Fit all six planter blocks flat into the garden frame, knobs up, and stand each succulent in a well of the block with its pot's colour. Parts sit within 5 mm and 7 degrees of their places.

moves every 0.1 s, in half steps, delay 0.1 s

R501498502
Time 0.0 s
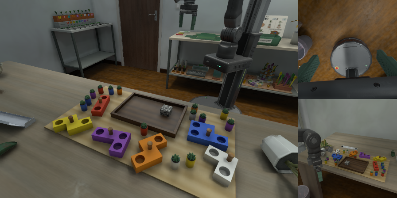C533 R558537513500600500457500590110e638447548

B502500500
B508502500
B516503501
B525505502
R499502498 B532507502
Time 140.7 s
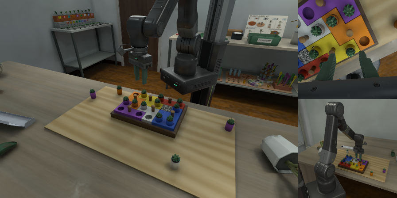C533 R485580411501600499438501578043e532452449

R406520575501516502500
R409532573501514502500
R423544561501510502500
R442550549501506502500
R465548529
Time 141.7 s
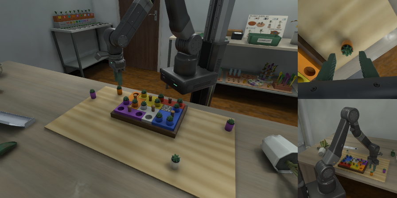C533 R458594432500600500449500586043e511461448

R501500502
R503512500
R503524500
R503534500
R501536502
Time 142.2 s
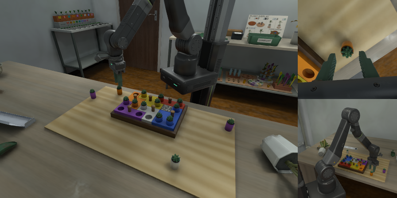C533 R458598432500600500449500586043e508464446

R500534500
R501530502
R503522500
R503516500
hold
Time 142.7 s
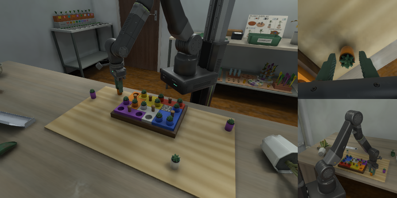C533 R458606432500600500449500586043e503468443

R501502502
R501498502500500500483
hold
hold
hold
hold
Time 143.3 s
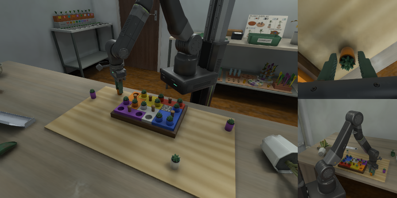C533 R458607432500600500449500586027e503468443

R501500502500500500497
hold
R501500502500500500496
R501500502500500500508
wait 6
R501482502
R503464500
R507450496
R515444493500502500500
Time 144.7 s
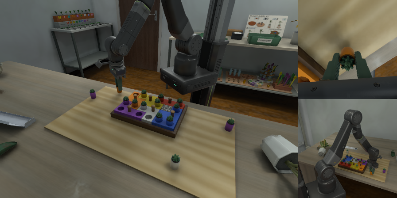C533 R458602432500600500449500586027e505466444

R528438484500504500500
R544440474500508500500
R565456462500514500500
R580478452499518498500
R580502452500518497500
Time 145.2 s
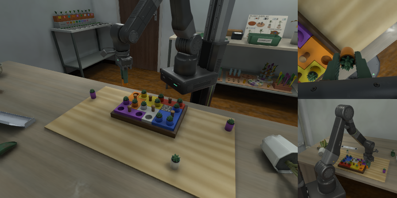C533 R472588423500600500458500591027e523456448

R565520459499514498500
R541530474500508500500
R522528489500504500500
R509516495
hold
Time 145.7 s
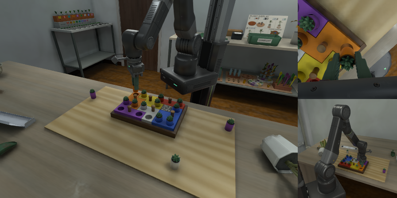C533 R482594416500600500465500594027e525457442

hold
hold
R501510502
R501520502
R501526502
R501524502
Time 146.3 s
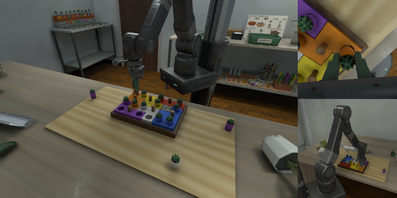C533 R482597416500600500465500594027e524459440

R501522502
R501516502500500500513
R500510500
hold
R501498502
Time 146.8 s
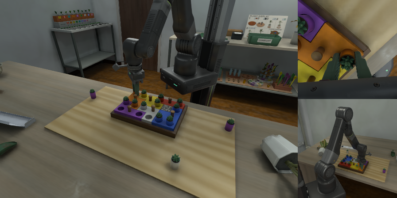C533 R482602416500600500465500594027e521461436

hold
hold
hold
hold
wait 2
R501482502
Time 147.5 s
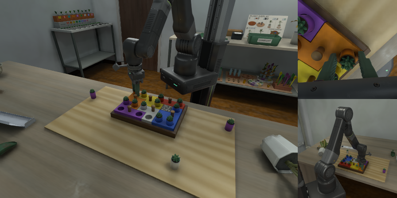C533 R483602416500600500465500594040e521461436

R501462502
R501450502
R498446501
R487444503
R470446504500500500503
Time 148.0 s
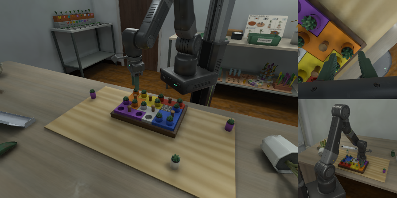C533 R481589416500600500465500594040e527455445

R440454506
R414460509
R395472512
R387482511
R385496512
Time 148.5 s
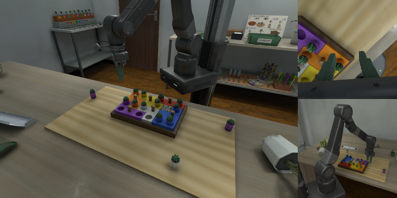C533 R461580418501600500465500594043e522456448

R385506512
R390520511
R397532510
R414542509
R437548508
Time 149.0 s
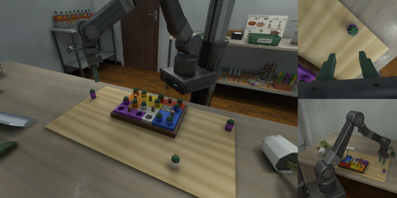C533 R429587421501600500465500594043e498471444

R464544504
R486534502
R497516500
hold
R503498500498500501500
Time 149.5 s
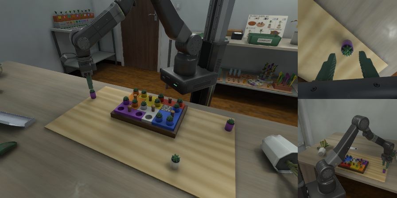C533 R423594421500600500465500594043e492476442

hold
hold
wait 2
R502500499
hold
hold
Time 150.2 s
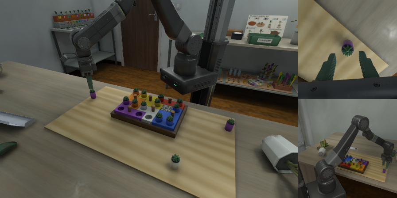C533 R424594421500600500465500594043e492476442

hold
R503512500
R503526500
R501534502
R500534500
R501534502
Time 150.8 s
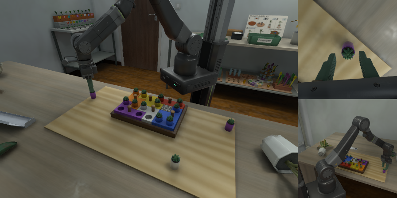C533 R424600421500600500465500594043e489480441

R502530499
R503524500
R501516502
R501506502
hold
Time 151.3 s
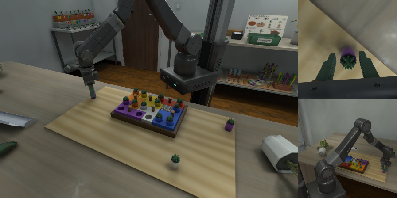C533 R424607421500600500465500594043e487483439

R503498500500500500483
hold
hold
hold
hold
R500500500500500500497
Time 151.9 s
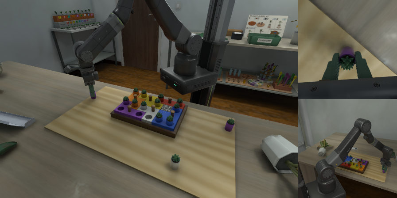C533 R424607421500600500465500594027e487483439

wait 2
R500482500
R503464500
R511448494
R521444485
R535440471
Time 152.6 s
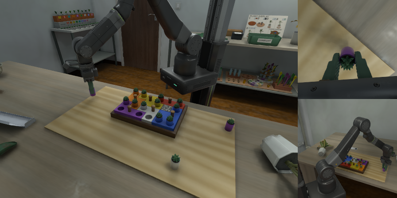C533 R425601421500600500465500594027e490479441

R552440459
R569448445
R580462436
R585478430
R586492428
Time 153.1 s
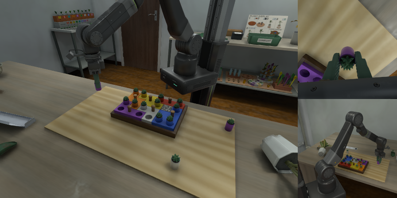C533 R442586406500600500465500594027e507468437

R587504430
R586514431
R575522440
R561528452
R540530470
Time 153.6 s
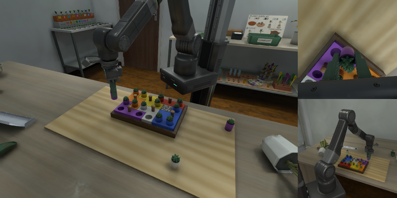C533 R464590388500600500465500594027e518467428

R520526483
R507514496
hold
hold
hold
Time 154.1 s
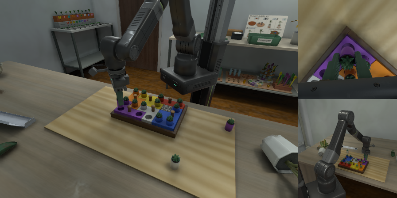C533 R468594384500600500465500594027e518469426

hold
hold
hold
R500498503
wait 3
R500510503
R500520503
R500524503
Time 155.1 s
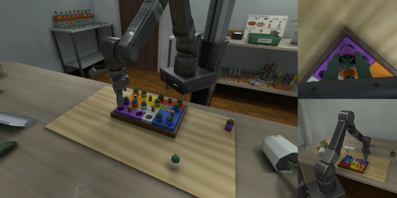C533 R467597385500600500465500594027e517470425

R501522502
R501522502
R501518502499500498513
R501508502
hold
